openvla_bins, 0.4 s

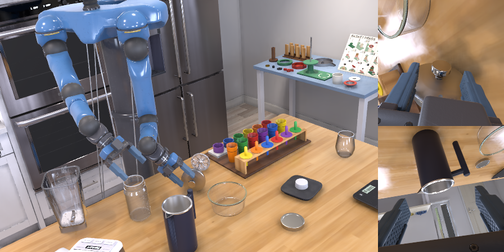R -200 152 1463, 73 68 -4, 53 -53 66, 94. L -12 225 1729, 72 65 25, -68 58 45, 62. Base. Camera 1049, -11 -89 -44

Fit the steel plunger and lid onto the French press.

128 128 128 128 128 128 255 146 147 135 128 128 128 169 128 128 128
